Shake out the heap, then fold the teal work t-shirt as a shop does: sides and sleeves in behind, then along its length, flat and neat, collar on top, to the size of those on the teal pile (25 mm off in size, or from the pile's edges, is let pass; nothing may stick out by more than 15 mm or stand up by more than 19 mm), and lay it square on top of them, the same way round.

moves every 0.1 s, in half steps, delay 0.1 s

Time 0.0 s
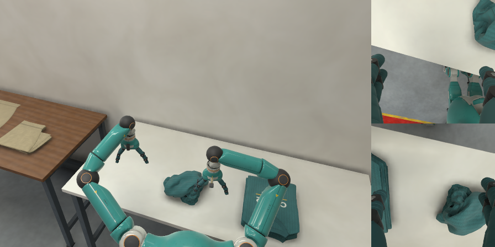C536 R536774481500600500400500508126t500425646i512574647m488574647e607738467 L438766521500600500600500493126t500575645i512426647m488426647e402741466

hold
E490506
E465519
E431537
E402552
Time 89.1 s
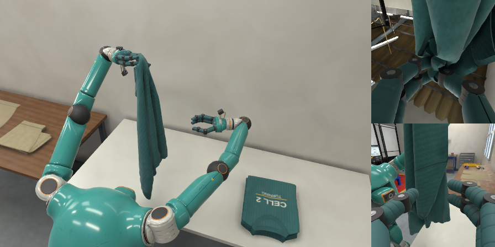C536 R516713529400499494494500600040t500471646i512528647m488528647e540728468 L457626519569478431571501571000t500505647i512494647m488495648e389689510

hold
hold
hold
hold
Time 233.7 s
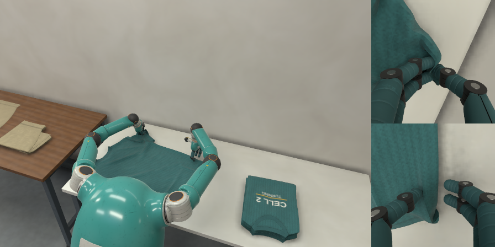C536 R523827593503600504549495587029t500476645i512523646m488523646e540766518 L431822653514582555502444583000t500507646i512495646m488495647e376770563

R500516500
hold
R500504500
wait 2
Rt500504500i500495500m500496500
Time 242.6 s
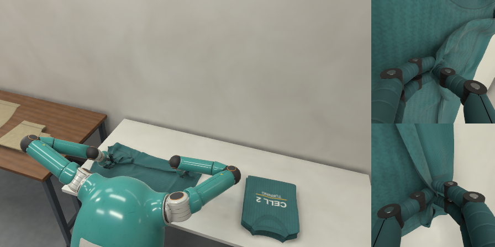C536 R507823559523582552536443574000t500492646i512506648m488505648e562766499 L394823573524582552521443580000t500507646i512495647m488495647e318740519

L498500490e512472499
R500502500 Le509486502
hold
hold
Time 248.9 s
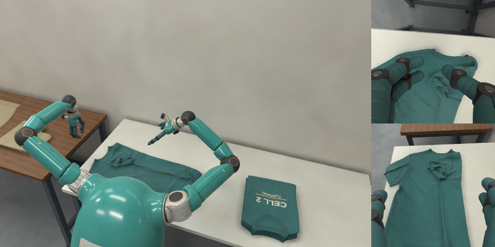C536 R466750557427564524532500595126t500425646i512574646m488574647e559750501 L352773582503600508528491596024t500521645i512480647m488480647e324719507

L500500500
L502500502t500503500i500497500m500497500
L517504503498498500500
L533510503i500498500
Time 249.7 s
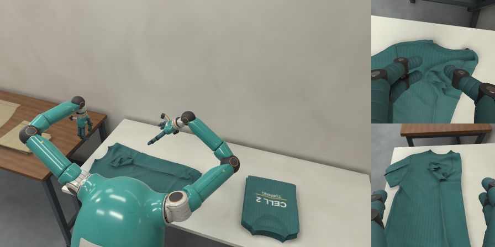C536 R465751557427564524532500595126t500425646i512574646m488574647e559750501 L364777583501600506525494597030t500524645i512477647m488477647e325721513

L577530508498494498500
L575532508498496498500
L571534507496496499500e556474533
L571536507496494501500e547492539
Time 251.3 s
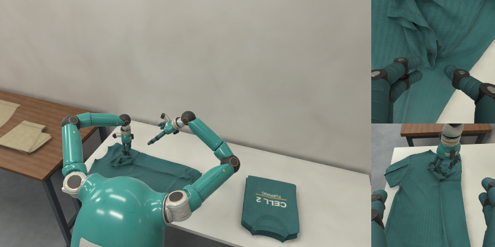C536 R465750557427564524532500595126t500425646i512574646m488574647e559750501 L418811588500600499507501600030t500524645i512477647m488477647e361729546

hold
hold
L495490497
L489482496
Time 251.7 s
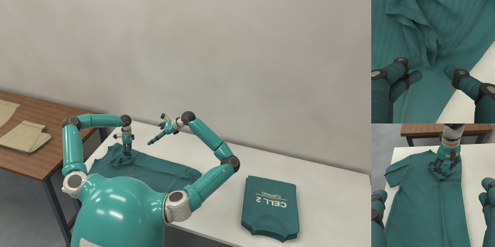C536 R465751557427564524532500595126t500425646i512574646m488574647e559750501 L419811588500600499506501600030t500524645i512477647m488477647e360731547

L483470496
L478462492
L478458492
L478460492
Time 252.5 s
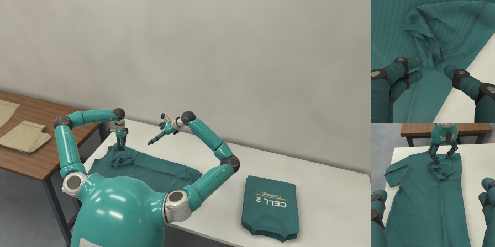C536 R465751557427564524532500595126t500425646i512574646m488574647e559750501 L411798585500600500506500600030t500524645i512477647m488477647e353727541

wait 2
L500500500
L498498500
L494496501502498500500
L489492504
L483490506502496502500
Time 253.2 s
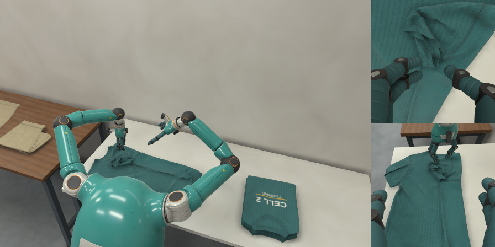C536 R465751557427564524532500595126t500425646i512574646m488574647e559750501 L411798585500600500505500600030t500524645i512477647m488477647e352726541

L479488507504494501500
L475486507504492501500e487488486
L471482508504490501500e486484483
L469478509506490499500e482486481
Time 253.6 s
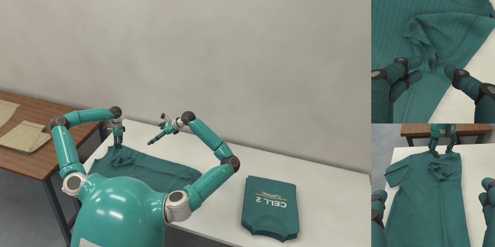C536 R465751557427564524532500595126t500425646i512574646m488574647e559750501 L406795587499600502501498600030t500524645i512477647m488477647e349725539

L465480508506490499500e477488478
L461478508506488499500e477486476
L457478507506486499500e475490477
L455478508505484497500e472492473
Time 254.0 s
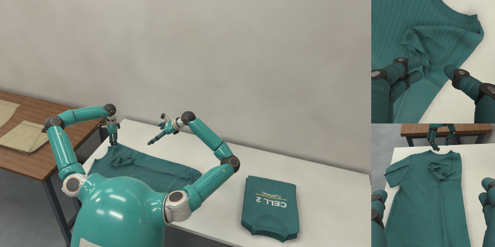C536 R465751557427564524532500595126t500425646i512574646m488574647e559750501 L399790589500600507493493600030t500524645i512477647m488477647e344722534

L454482504505484495500e470496474
L453482502505484495500e467498472
L455484501503484493500e467500472
L457490499502484491500e467506472
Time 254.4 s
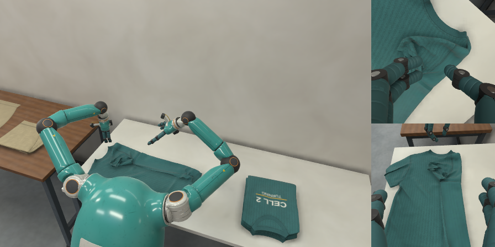C536 R465750557427564524532500595126t500425646i512574646m488574647e559750501 L389786590502599511481490598030t500524645i512477647m488477647e337721528

L458494497502484489500e466510473
L462498496499484488500e464516475
L468502495499486486500e467520478
L474508493497486486500e467526480
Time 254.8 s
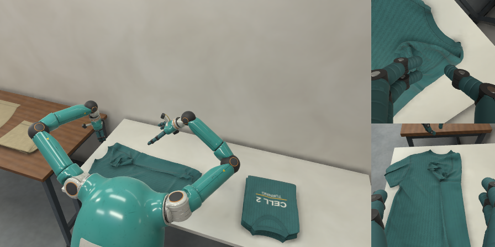C536 R465750557427564524532500595126t500425646i512574646m488574647e559750501 L380784590509599513468491594030t500524645i512477647m488477647e330724522

L482512492497488484500e468532486
L490518492496490482500e471534490
L500522492494492483500e476536495
L510524490492494483500e482538500
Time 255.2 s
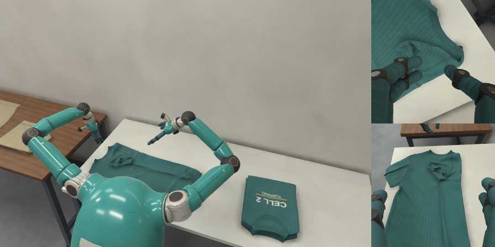C536 R465750557427564524532500595126t500425646i512574646m488574647e559750501 L376787588520597512459497591030t500524645i512477647m488477647e323730519

L518526490492496481500e485540507
L529526492492498481500e486544509
L537526492492502483500e494542518
L546522496497506484500e499542523
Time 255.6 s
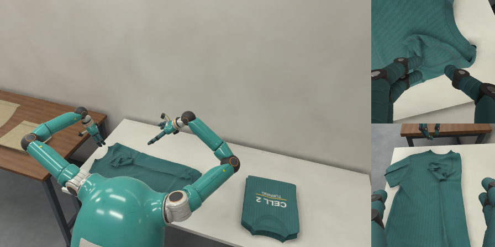C536 R465750557427564524532500595126t500425646i512574646m488574647e559750501 L380792586533594507456509590030t500524645i512477647m488477647e319739520

L548516504501512487500e504542528
L548512512506516491500e509538531
L549506520511518494500e516530535
L550506522511518496500e517522533
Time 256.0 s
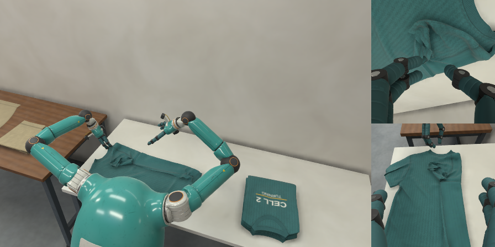C536 R465751557427564524532500595126t500425646i512574646m488574647e559750501 L391796586542591504465512593030t500524645i512477647m488477647e320748526

L548510516510520500500e522520536
L547516508505518505500e527522539
L545520501500516508500e532518544
L542524497497516513500e536512543
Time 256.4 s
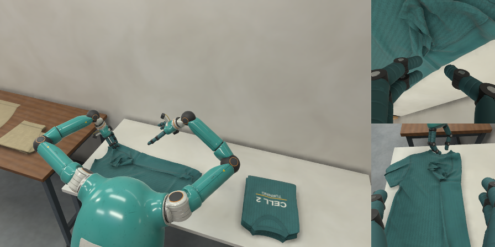C536 R465750557427564524532500595126t500425646i512574646m488574647e559750501 L401798590543590504479506597030t500524645i512477647m488477647e325753534

L538522494495514515500e540504543
L536518494497514517500e539502539
L534514495500514518500e540496536
L531510493500512518500e542496536
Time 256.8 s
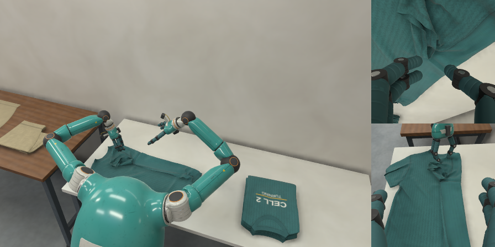C536 R465750557427564524532500595126t500425646i512574646m488574647e559750501 L410803589533594497489507599030t500524645i512477647m488477647e333755543

L528506496502512518500e542492532
L524506497502512520500e539492529
L522496499504510518500e538484525
L518500498504508518500e535486521
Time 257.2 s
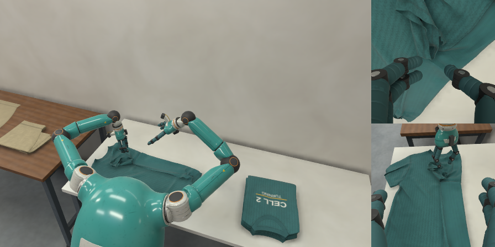C536 R465750557427564524532500595126t500425646i512574646m488574647e559750501 L416805588519598495498505600030t500524645i512477647m488477647e342753550

L515496501505508515500e530482516
L512500499503506514500e525486513
L510498500503506512500e521486510
L508494500504504509500e520484508
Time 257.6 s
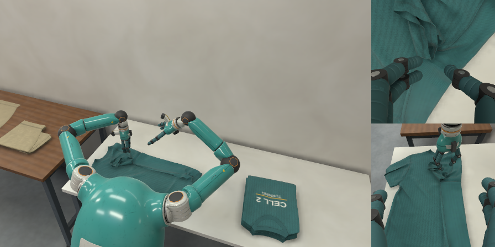C536 R465751557427564524532500595126t500425646i512574646m488574647e559750501 L419805587507600497503502600030t500524645i512477647m488477647e349750554

L504496501504504507500
L504496501503502505500
hold
hold
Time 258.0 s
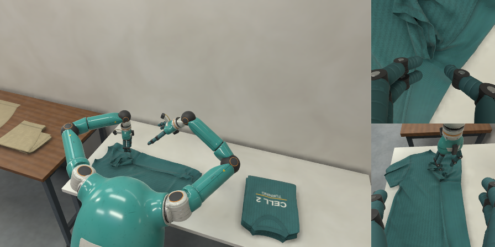C536 R465751557427564524532500595126t500425646i512574646m488574647e559750501 L420804588501600500506500600030t500524645i512477647m488477647e352748555

hold
L500508500t500498500i500501500m500501500
L500518500t500496499i500504499m500504499
L502530500t500497500i500504500m500504500
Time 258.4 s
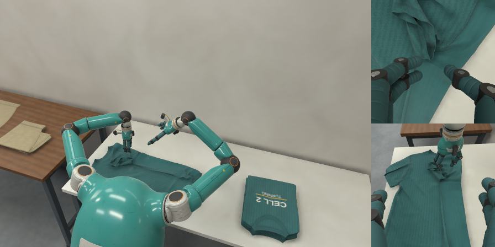C536 R465751557427564524532500595126t500425646i512574646m488574647e559750501 L420805588500600500506500600029t500523645i512478647m488478647e352748556

L502536502t500497499i500503499m500503499
L502540502500502502500t500492498i500507498m500506498
L502540502t500499500i500502500m500502500
L502540500500500500500t500495499i500504499m500504499
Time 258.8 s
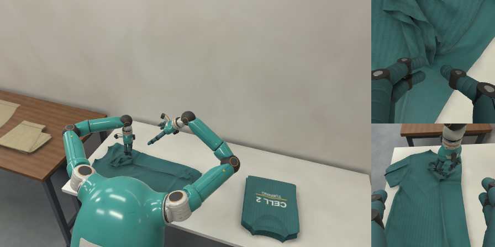C536 R465751557427564524532500595126t500425646i512574646m488574647e559750501 L420813588500600500507500600017t500517644i512483645m488483645e353751556

L502538500t500503501i500497501m500497501
L502538502t500503501
L502538500m500497501
L502532500t500502501
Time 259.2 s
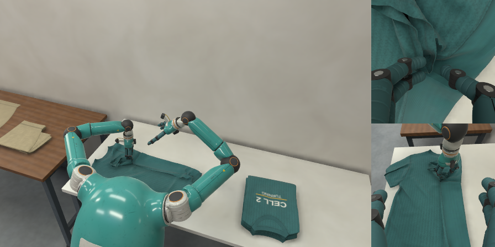C536 R465751557427564524532500595126t500425646i512574646m488574647e559750501 L421821588500600500506500600020t500519645i512482646m488482646e353755557

L500522500e502502502
L500512500
hold
L500500500
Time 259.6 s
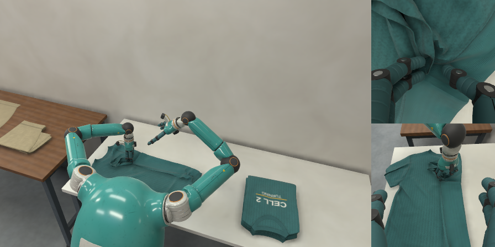C536 R465751557427564524532500595126t500425646i512574646m488574647e559750501 L421825588500600500506500600022t500520645i512481646m488481646e354757557

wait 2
Lt500498500i500501500m500501500
Lt500495500i500504500m500504500
hold
Lt500495500i500504500m500504500
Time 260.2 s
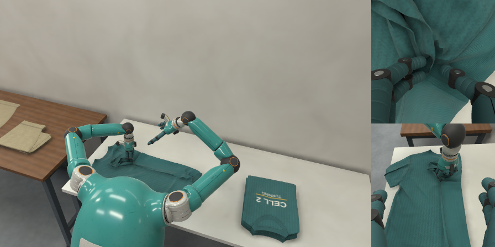C536 R465751557427564524532500595126t500425646i512574646m488574647e559750501 L421825588500600500506500600017t500517645i512483646m488483646e354757557

Lt500495500i500504500m500504500
Lt500495500i500504500m500504500
Lt500495500i500504500m500504500
Lt500495500i500504500m500505500
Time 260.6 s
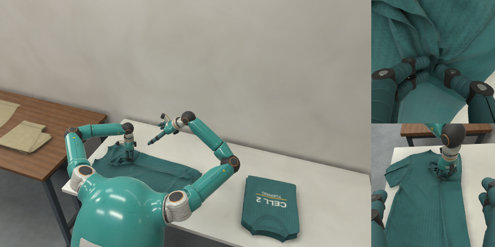C536 R465751557427564524532500595126t500425646i512574646m488574647e559750501 L421825588500600500506500600007t500512645i512488646m488488646e354757557

Lt500495500i500504500m500505500
Lt500495500i500505500m500505500
Lt500495500i500505500m500505500
Lt500495500i500505500m500505500
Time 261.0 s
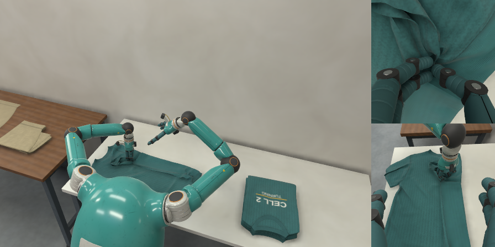C536 R465751557427564524532500595126t500425646i512574646m488574647e559750501 L421825588500600500506500600000t500506645i512493647m488493647e354757557

Li500505500m500505500
Li500506500m500506500
Lt500494497i500504498m500505498
Lt500488494i500509495m500509495
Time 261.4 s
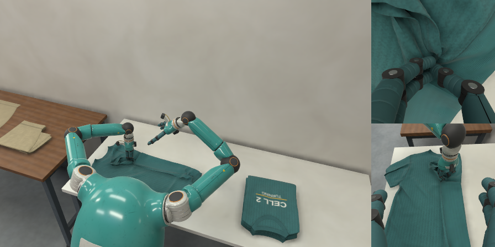C536 R465751557427564524532500595126t500425646i512574646m488574647e559750501 L421825588500600500506500600000t500504647i512496648m488496648e354757557

Lt500482491i500513493m500513493
Lt500483491
Lm500513494
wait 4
L502492498502498500500
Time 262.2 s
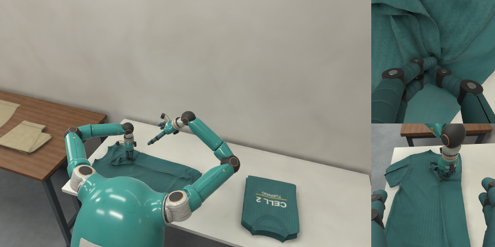C536 R465751557427564524532500595126t500425646i512574646m488574647e559750501 L421825588500600500506500600000t500501645i512497646m488497647e354757557

L503486495504498501500
L505478493506496501500
L508476488507494503500
L509478484509494502500
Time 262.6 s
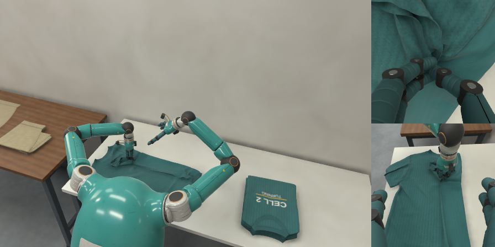C536 R465751557427564524532500595126t500425646i512574646m488574647e559750501 L422822587499600503504497600000t500501645i512497646m488497647e353755557

L508484482509494502500
L508488478509494502500t500504500i500499500m500499500
L511492473511492502500
L510494471511492502500
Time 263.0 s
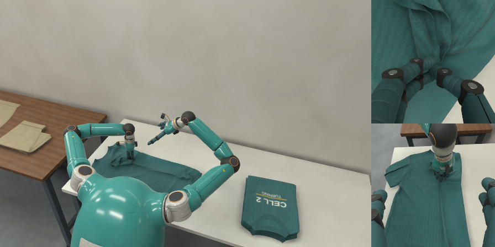C536 R465751557427564524532500595126t500425646i512574646m488574647e559750501 L424819582497599510499490599000t500504646i512496647m488496647e353753557

L510496471509494502500t500498499i500502499m500502499
L510500471509494502500t500497499
L509504474509494502500t500498499m500501499
L509508476509496502500t500499500i500501500
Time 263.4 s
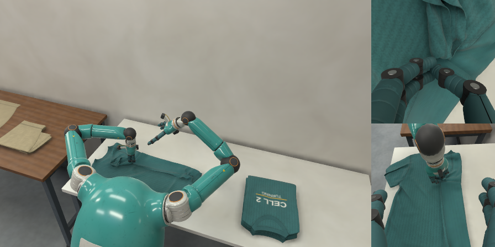C536 R465751557427564524532500595126t500425646i512574646m488574647e559750501 L426818576495598517494482598000t500504645i512496646m488496647e355753557

L507512476509496502500
L507518476509496502500
L508522478508496500500
L506520482506496501500
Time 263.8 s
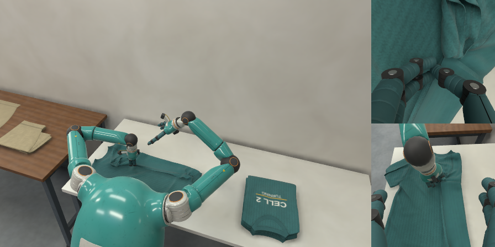C536 R465751557427564524532500595126t500425646i512574646m488574647e559750501 L427821571493597524492476597000t500504646i512496647m488496647e357754558

L503516487504498501500m500501500
hold
hold
L500500500t500500499i500501500
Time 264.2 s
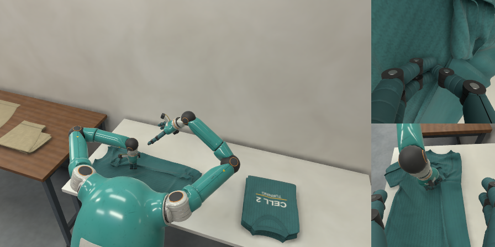C536 R465751557427564524532500595126t500425646i512574646m488574647e559750501 L428824569492596526491473596000t500505645i512496647m488496647e359756559

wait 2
Lt500498499i500501499m500501499
hold
Lm500501499
L498496502498498500500t500499500m500500499
L495488505493496497500t500506500i500494500m500494500
L492478510489496496500t500515501i500485501m500485501
L489468515482494494500t500518500i500484500m500484500
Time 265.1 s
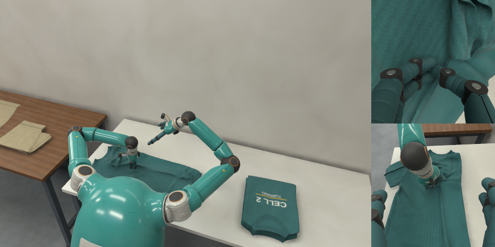C536 R465751557427564524532500595126t500425646i512574646m488574647e559750501 L427822570493597523489476596000t500508645i512494646m488493646e358755559

L487462517478494492500i500486500m500486500e475478487
L486466519476492493500t500507500m500492500e479478488
L484474520476492491500
L484486522476494491500
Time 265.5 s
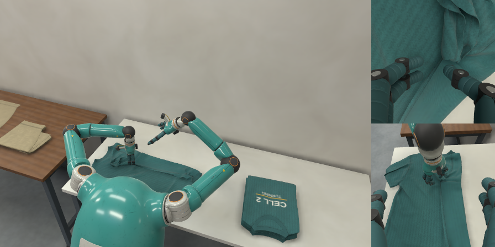C536 R465750557427564524532500595126t500425646i512574646m488574647e559750501 L425815573497600507482493598028t500523645i512478646m488478646e353751557

L483496524476494493500
L483498524476494493500
L481500525474494493500
L479502527474494495500
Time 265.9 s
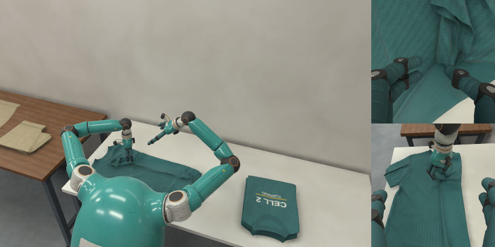C536 R465751557427564524532500595126t500425646i512574646m488574647e559750501 L421813578503599488478512597029t500524645i512477646m488477646e351752555

L479502527476494495500
L480502529476494493500
L480502529476494493500
L480502531476494493500
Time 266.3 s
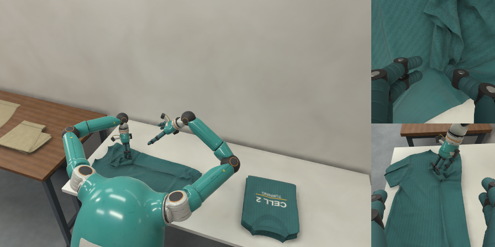C536 R465751557427564524532500595126t500425646i512574646m488574647e559750501 L417814584509595470475531591029t500524645i512477646m488477646e351754556

L480502529478494494500
L483502524483496496500
L487502517487496499500
hold
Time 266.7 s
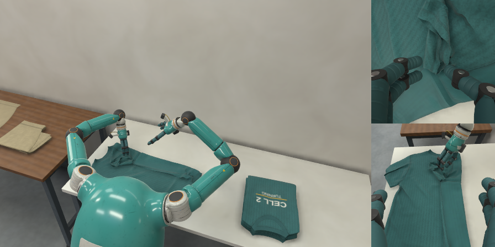C536 R465751557427564524532500595126t500425646i512574646m488574647e559750501 L413814589514589456473546585029t500524645i512477646m488477646e355758558

hold
hold
L500504502
L500510502
L498518500
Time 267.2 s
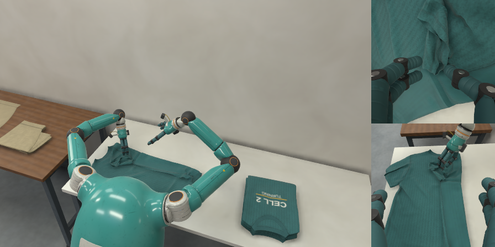C536 R465750557427564524532500595126t500425646i512574646m488574647e559750501 L412814590514588455472547584029t500524645i512477646m488477646e356758558

L498522500
L500524500
L500524502
L500524502
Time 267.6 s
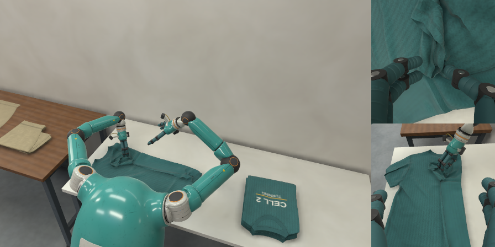C536 R465751557427564524532500595126t500425646i512574646m488574647e559750501 L412819590514588455472547584029t500524645i512477646m488477646e356760558

L500522500
L503516493
L505508485
L506502480
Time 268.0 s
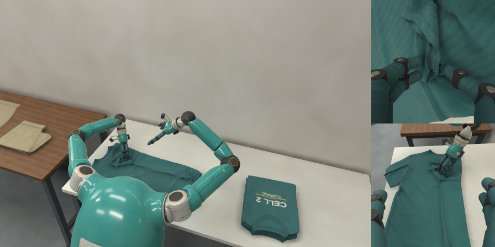C536 R465751557427564524532500595126t500425646i512574646m488574647e559750501 L412823589514588455472547584029t500524645i512477646m488477646e357762559

L506500478
L506500482
L506500489
L503500493
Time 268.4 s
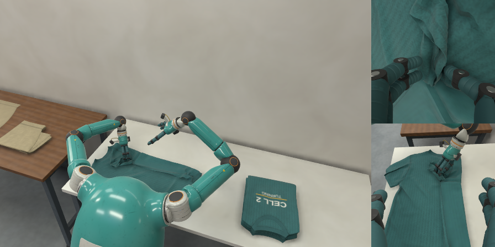C536 R465750557427564524532500595126t500425646i512574646m488574647e559750501 L414823585514588455472547584029t500524646i512477646m488477646e354762558

hold
hold
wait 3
Lt500495500i500505500m500505500
hold
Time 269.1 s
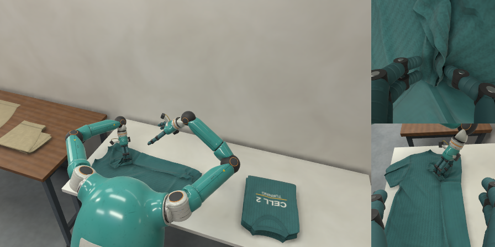C536 R465751557427564524532500595126t500425646i512574646m488574647e559750501 L414823584514588455472547584029t500524646i512477646m488477646e354762557

Lt500495500m500505500
Lt500495500i500505500m500505500
Lt500495500i500505500m500505500
Lt500495500i500505500m500505500
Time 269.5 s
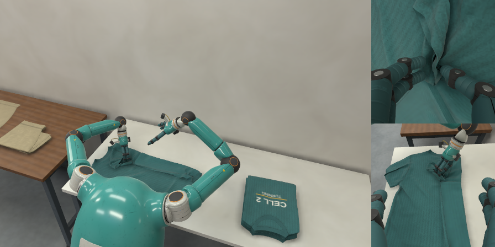C536 R465751557427564524532500595126t500425646i512574646m488574647e559750501 L414823584514588455472547584018t500518646i512483646m488483647e354762557

Lt500495500i500505500m500505500
Lt500495500i500505500m500505500
Lt500495500i500505500m500505500
Lt500495500i500505500m500505500
